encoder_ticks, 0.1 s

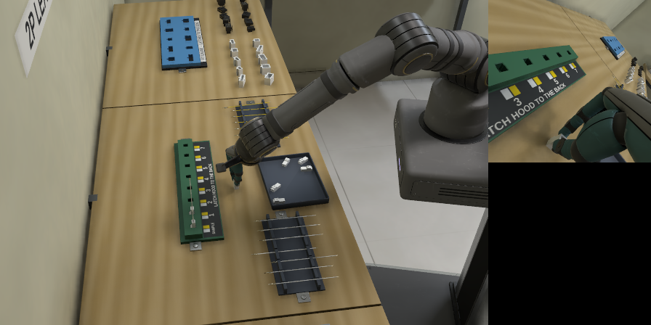R joints -50 58 -30 83 -16 47 107, 532 145 828, 1 0 -100, 47 -88 0, 0, tips 13 31 104, 13 47 105, 5 37 59. Torso joints 567. Base. Camera 364 1084 1647, 12 -77 -63, -99 -16 0
1474,2711,1707,2987,1863,2584,3262,0,13,31,104,13,47,105,5,37,59,567,0,0,2048

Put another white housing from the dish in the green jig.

1472,2700,1706,2991,1862,2589,3257,0,14,38,102,14,41,103,5,37,57,567,0,0,2048
